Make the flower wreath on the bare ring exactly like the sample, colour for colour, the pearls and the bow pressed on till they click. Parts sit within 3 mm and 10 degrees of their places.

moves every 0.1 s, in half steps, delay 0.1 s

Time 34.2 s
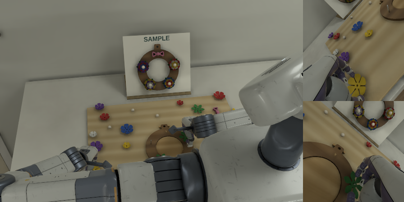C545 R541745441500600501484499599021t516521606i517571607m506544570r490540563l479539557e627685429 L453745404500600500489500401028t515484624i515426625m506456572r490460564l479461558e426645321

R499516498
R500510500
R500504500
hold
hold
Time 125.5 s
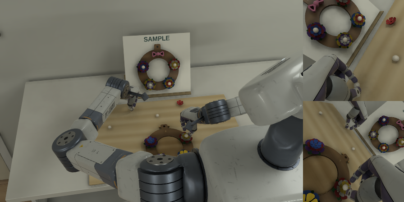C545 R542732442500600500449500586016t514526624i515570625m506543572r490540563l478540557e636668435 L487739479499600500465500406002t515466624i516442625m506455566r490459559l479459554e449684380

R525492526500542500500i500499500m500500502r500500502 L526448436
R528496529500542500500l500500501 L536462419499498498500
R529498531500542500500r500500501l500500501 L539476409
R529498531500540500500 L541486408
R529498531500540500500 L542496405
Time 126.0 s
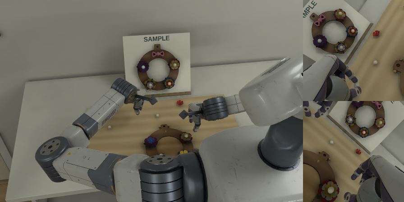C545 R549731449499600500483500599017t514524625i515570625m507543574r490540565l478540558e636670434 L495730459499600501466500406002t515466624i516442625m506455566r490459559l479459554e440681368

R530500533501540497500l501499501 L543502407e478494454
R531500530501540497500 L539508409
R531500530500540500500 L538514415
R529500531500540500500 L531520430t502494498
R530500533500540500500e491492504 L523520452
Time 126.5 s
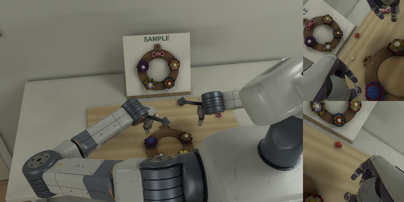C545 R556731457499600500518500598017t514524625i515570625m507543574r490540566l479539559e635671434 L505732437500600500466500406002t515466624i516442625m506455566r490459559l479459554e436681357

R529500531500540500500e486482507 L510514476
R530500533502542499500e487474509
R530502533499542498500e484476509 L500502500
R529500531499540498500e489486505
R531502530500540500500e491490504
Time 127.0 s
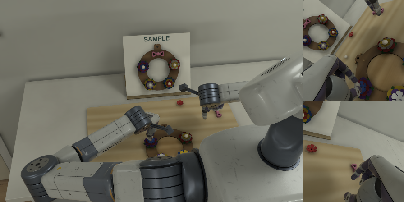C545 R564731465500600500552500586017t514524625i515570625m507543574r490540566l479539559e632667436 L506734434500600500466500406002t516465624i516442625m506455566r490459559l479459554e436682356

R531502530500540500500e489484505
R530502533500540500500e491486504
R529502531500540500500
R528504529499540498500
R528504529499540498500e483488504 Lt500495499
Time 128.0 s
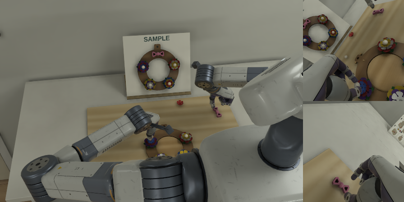C545 R577733479500600500595500531017t514524625i515570625m507543574r490540566l479539559e625662437 L506734434500600500466500406002t516466624i516442625m506455566r490459559l479459554e436682356

R508508509500510500500
hold
hold
R500500500
hold
hold
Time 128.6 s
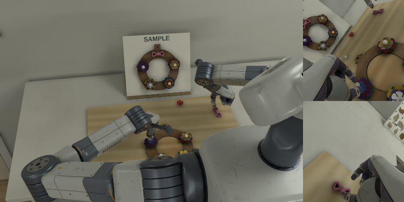C545 R578734480500600500596500527017t514524625i515570625m507543574r490540566l479539559e624663437 L506734434500600500466500406002t516466624i516442625m506455566r490459559l479459554e436682356

R501514502 L498506501
R499526503 L498512501
R499536503 L500516500
R499538503 L500514500
R500536500 L500512500
R499528498 L500510500
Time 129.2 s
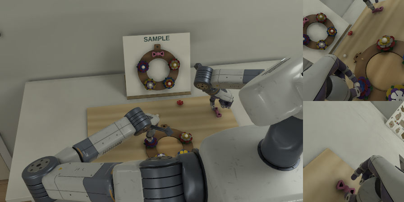C545 R579741480500600500596500527017t514524625i515570625m507543574r490540566l479539559e622667436 L506736435500600500466500406002t516466624i516442625m506455566r490459559l479459554e437683356

R500518500 L500508500
R500512500
hold
hold
hold
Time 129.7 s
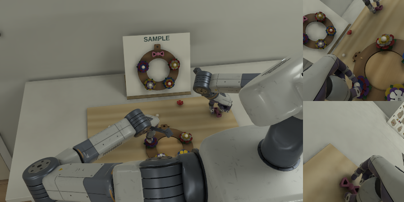C545 R578745480500600500596500527017t514524625i515570625m507543574r490540566l479539559e622668436 L506737435500600500466500406002t516466624i516442625m506455566r490459559l479459554e437684356

hold
Rt501506500i500496500 Lt500496499i500503499
Lt500499500i500501500
Rt500506500i500495500 Lt500501500i500499500
Rt500505500i500495500 Lt500504500i499496500
Rt500505500i500495500 Lt500504500
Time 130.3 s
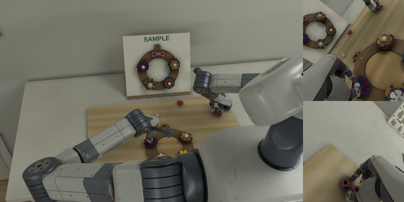C545 R578745480500600500596500527009t515530625i515565625m507543574r490540566l479539559e622668436 L506737435500600500466500406003t516467624i516441625m506455566r490459559l479459554e437684356

Rt500505500i500495500 L500500500
Rt500505500i501495500 Li499497500
Rt500503500
Rt500504498i500496498 Li499497500
Rt500505498i500495498m500500497r500500498l500500498 Li500498500m500500502r500500502l500500502
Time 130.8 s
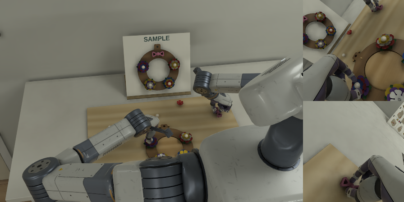C545 R578745480500600500596500527002t515535625i516560626m507543574r490540566l479539559e622668436 L506738434500600500466500406008t515470624i515438625m506456566r490459559l479459554e437684356

Rt501508498i501493498r500500497 Lm500499503r500500503l500502503
Rm500500497l500500497 L500492500m500499504r500500503
Rm500500497r500500497 L498486501m500500502r500500503l501501503
Rm500500497l500500498 L498482501m500500502
Rt500507498m500500497r500501498l500501498 L500486500m500500502r500500502
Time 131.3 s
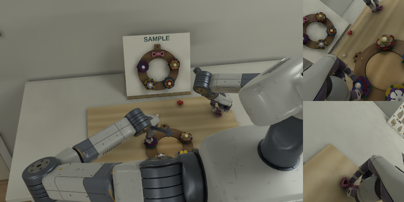C545 R578745480500600500596500527001t515536625i516560626m507544569r490540562l479539556e622668436 L506736435500600500466500406009t515470624i515436625m506455570r490459563l479461558e436683356

Lm500500502r500500502l500500502
Rr499501499 L500496500m500500502l500500501
Lr500501501
Rt501507498m500501499r500501499l500500499 Lm500500502r500501501
Li500499500m500501502
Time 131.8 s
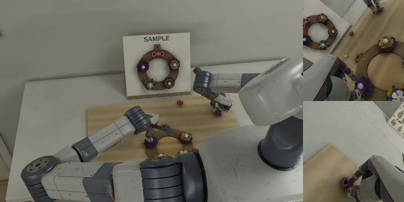C545 R578745480500600500596500527001t515536625i516560626m507544567r490541560l478540554e622668436 L506734434500600500466500406009t515470624i516436625m506456574r490460566l479461559e436682356

Lt500496500i500503500
hold
Lt500496500
Lt499496500i500503500
Li500503500
Lt499496500i500503500
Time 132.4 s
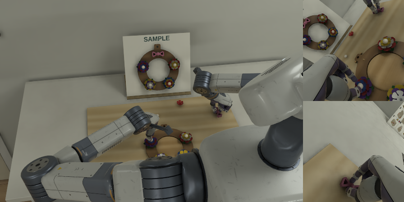C545 R578745480500600500596500527001t515536625i516560626m507545566r490542559l478540554e622668436 L506734435500600500466500406001t515464624i516440625m506456574r490460566l479461559e436682356

Lt500496500i500504500
Lt500496500
Lt500496500i500504500
Lt500496500i500504500
L500504500i500504500
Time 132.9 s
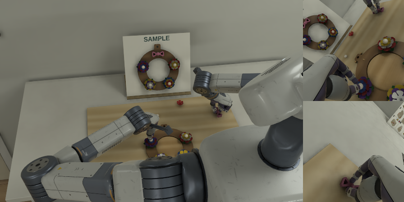C545 R578745480500600500596500527001t515536625i516560626m507545566r490542559l478540554e622668436 L506734435500600500466500406000t515459624i516445626m506456574r490460566l479461559e436682356

L500510500t500499500
L500514500t501494498i501506498m500500499r500500499l500500499
L501514502i501505498m500500497r500500497l501500497
L500514500
L500518500t501492498i501506498m500500497r500500497
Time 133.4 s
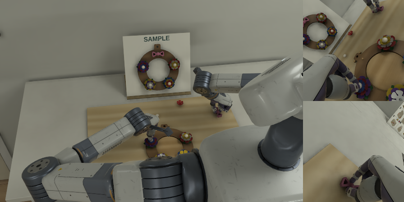C545 R578745480500600500596500527001t515536625i516560626m507545566r490542559l478540554e622668436 L506736435500600500466500406000t515457624i517448625m506456572r490460564l479461557e437683356

R501502502 L500520500m500500497r500499497l500499498
L500522500m500500497
L498522501r500499498
Lm500500498l500500499
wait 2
R498490504 L497500499t502495498i501504499
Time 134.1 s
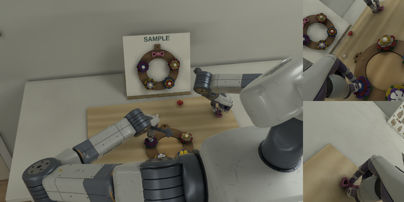C545 R579745480500600500596500527001t515536625i516560626m507545566r490542559l478540554e622668436 L506736435500600501466501406000t514457624i517449625m507456567r490459560l478460554e437684356

R498476504499498498500 L494480502t500498500i500501500
R496462501500486500500 L468470517t500502500i500499499
R490456492500474500500 L440470529t500513500i498489500m500500503r500500502l500500502
R474456484500464500500 L415480539t501516500i498486500m500500505r500500503l500501504
R458460478500462500500 L404492545m500500502r500499503e482460488
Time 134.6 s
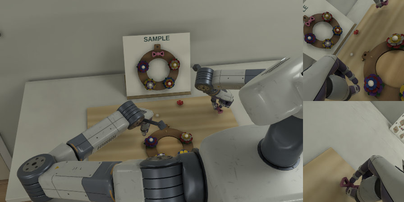C545 R576736479500600500591500542001t515536625i516560626m507545566r490542559l478540554e625663437 L496731440500600500466500406004t514467625i515439625m507456570r490459562l478460556e434678354

R447470473500462500500 L398500549t501507500m500500502r500500502
R441478471500460500500 L399502551m500500502r500500502l501500502
R437484468500460500500 L402506548i500499500
R436486467500460500500 L407508545m500500502r500501501
R437490466500462500500 L425516535r500501501
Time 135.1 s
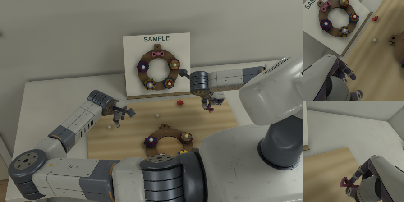C545 R561730471500600500571500570001t515536625i516560626m507545566r490542559l478540554e621658438 L471732452500600500466500406014t515474625i515433625m507456573r490459565l479461560e432673354

R437494466500460500500 L446520528501502502500
R436498467500460500500 L473514514
R436498467500460500500 L489506505
R436500464498462501500
R437502466498462501500
